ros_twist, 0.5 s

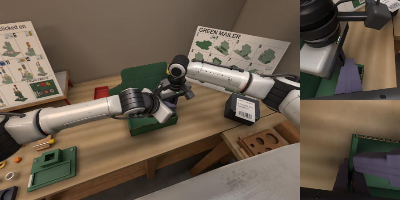R 466 -224 25, 0 0 -100, -1 100 0, 8. L 425 -209 105, 26 -66 -70, -94 -35 -2, 0. Base. Head -17 51. Camera 143 -22 551, 61 -18 -77, -29 -96 0

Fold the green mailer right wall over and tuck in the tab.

right_twist: {linear: {x: 0.000, y: 0.000, z: -0.006}, angular: {x: 0.00, y: 0.00, z: 0.00}}
right_gripper: {position: 0.000}
left_twist: {linear: {x: -0.001, y: -0.014, z: -0.047}, angular: {x: -0.05, y: 0.02, z: 0.07}}
left_gripper: {position: 0.000}
cmd_vel: {linear: {x: 0.000, y: 0.000}, angular: {z: 0.000}}
head: {pan: 0.00, tilt: 0.00}
